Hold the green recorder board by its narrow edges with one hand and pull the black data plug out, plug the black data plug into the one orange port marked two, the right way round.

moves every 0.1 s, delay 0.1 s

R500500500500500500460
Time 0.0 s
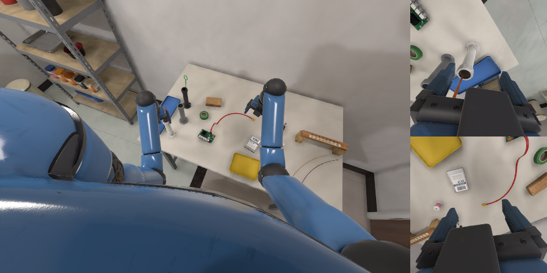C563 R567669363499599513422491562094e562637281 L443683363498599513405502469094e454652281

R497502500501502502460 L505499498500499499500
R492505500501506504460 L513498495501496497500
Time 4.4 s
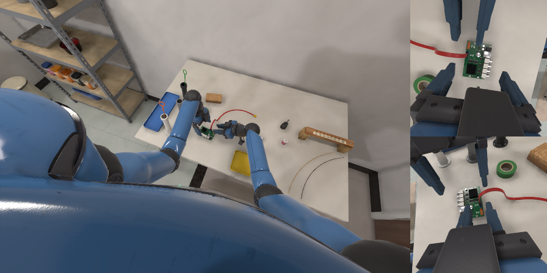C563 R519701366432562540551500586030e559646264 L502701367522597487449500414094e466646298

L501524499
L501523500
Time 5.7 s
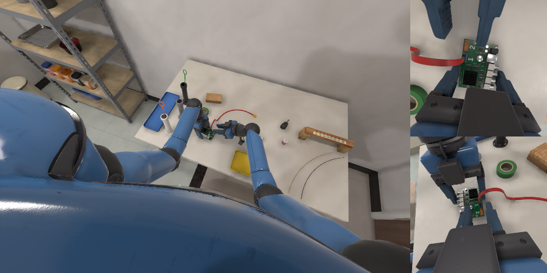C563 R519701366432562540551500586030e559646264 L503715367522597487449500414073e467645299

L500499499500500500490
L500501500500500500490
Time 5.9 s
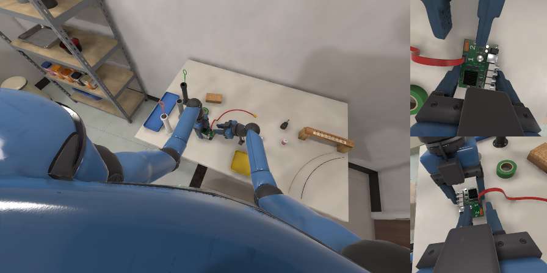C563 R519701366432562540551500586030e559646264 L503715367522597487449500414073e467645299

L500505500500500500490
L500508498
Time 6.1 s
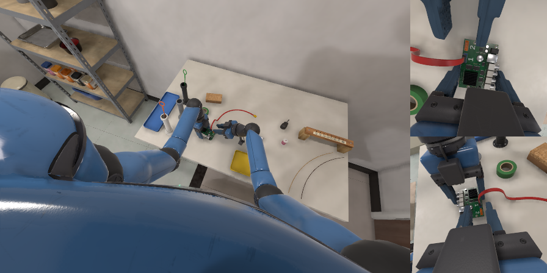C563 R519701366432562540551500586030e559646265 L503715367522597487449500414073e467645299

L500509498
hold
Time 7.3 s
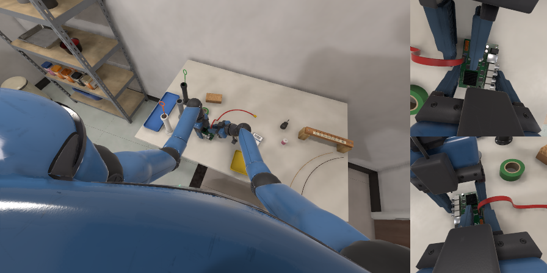C563 R511709372432561540551500586020e556642275 L503715368522597487449500414073e467645300

R500501502
R500501502500500500480
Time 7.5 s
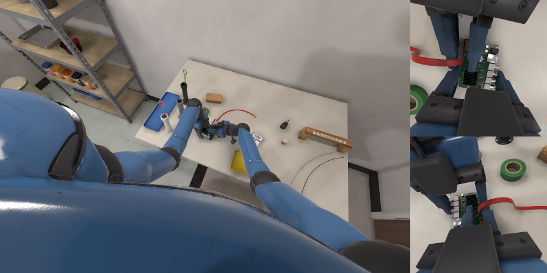C563 R511710372432562540551500586020e556641276 L503715368522597487449500414073e467645300

hold
hold
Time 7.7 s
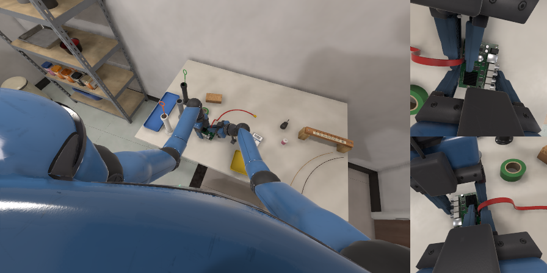C563 R511710372432562540551500586006e555641276 L503715368522597487449500414073e467645300

hold
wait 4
R500501503
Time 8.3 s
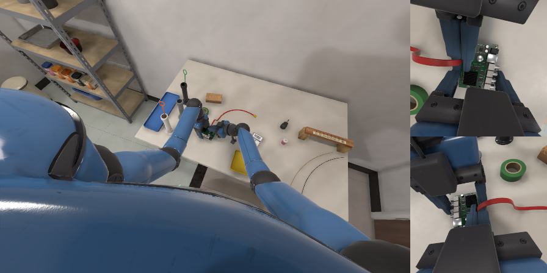C563 R511710372432562540551500586005e555641276 L503715368522597487449500414073e467645300

hold
R500501503500500500500
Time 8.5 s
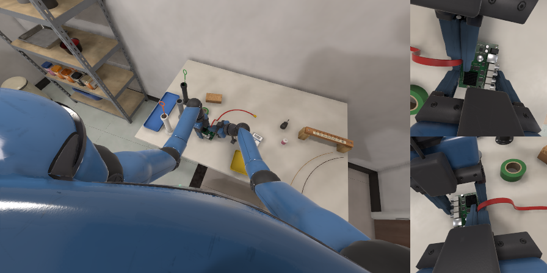C563 R511710372432562540551500586005e555641277 L503715368522597487449500414073e467645300

hold
hold
R500499502
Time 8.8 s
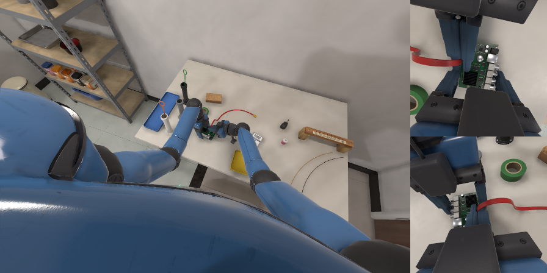C563 R511710372432562540551500586005e555641277 L503715368522597487449500414073e467645300

R500497502
R500495502
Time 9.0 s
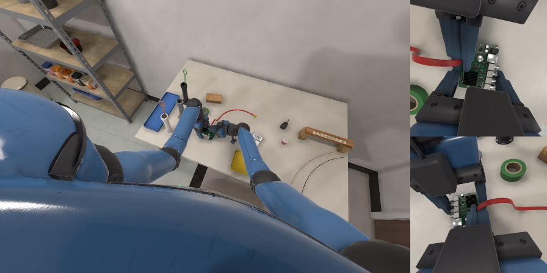C563 R511710372432562540551500586005e555641276 L503715368522597487449500414073e467645300

R500493502
R500491502
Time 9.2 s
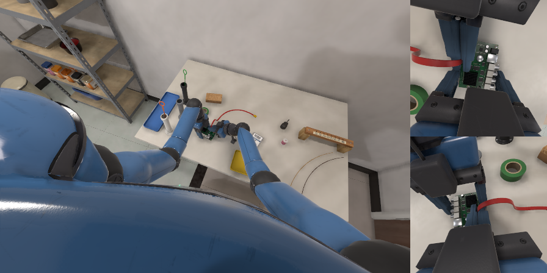C563 R511710372433562540551500586005e555641276 L503715367522597487449500414073e467645300

R500491502
hold
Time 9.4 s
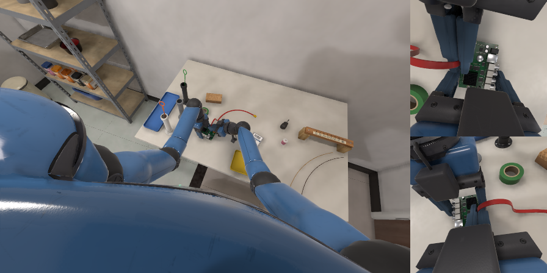C563 R511707373432562540551500586005e555641275 L503715368522597487449500414073e467645300

R501502500
R501502500
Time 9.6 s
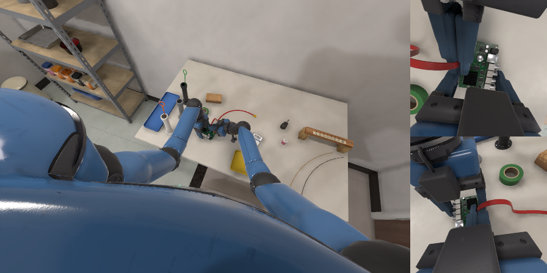C563 R511707372432561540551500586005e556642275 L503715368522597487449500414073e467645300

hold
hold
hold
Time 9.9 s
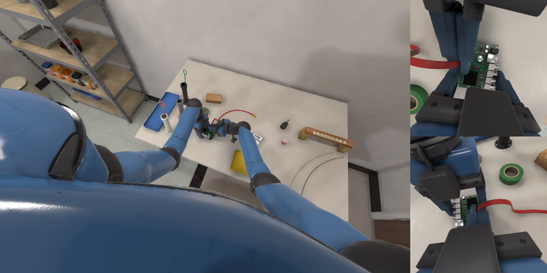C563 R511707372432562540551500586005e556642275 L503715368522597487449500414073e467645300

hold
R500501500
hold
R500501501
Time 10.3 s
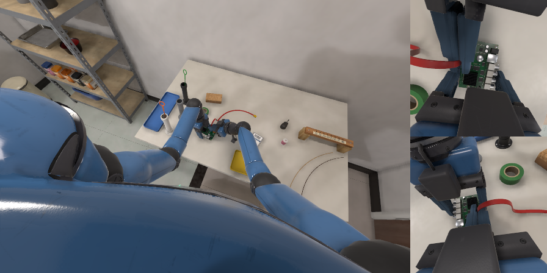C563 R511707372432562540551500586005e556642274 L503715368522597487449500414073e467645300

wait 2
R504500499
R508499498
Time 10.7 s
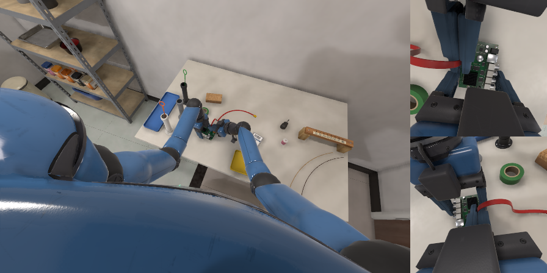C563 R511707372432562540551500586005e556642274 L503715368522597487449500414073e467645300

R510500496
R509501496
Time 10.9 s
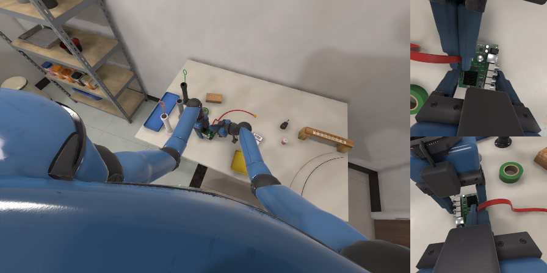C563 R513707371432562540551500586005e556643273 L503715368522597487449500414073e467645300

R507503497
R505504499
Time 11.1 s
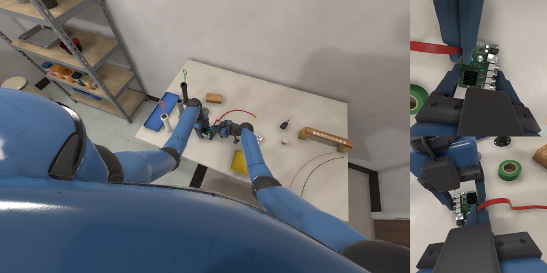C563 R515707370432562540551500586005e557644271 L503715368522597487449500414073e467645300

R502504500
R500504501
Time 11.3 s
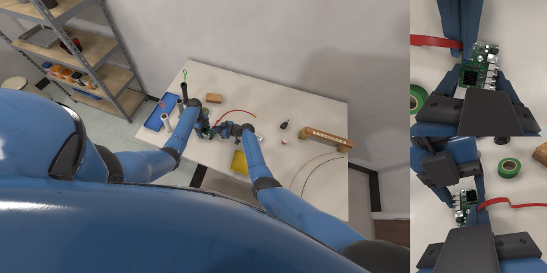C563 R516707369432561540551500586005e557644271 L503715368522597487449500414073e467645300

R500504501
R500504501
